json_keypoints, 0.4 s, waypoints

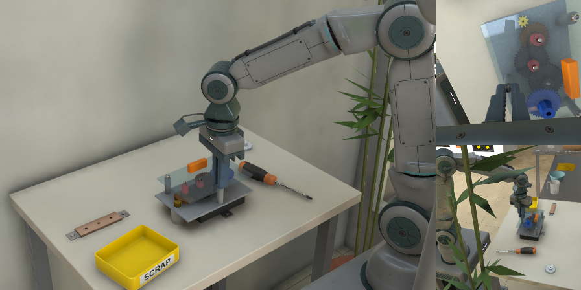R 389 225 947, -1 -1 -100, 99 -14 -1, 8. Camera -423 875 1617, 68 -54 -49, -61 -79 2
{"arm": {"points": [390.2, 225.9, 1067.4, 375.1, 227.2, 947.5, 402.4, 223.2, 947.2]}}

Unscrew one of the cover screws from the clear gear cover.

{"arm": {"points": [390.5, 226.3, 1067.2, 382.2, 219.0, 947.3, 396.6, 232.9, 947.1]}}
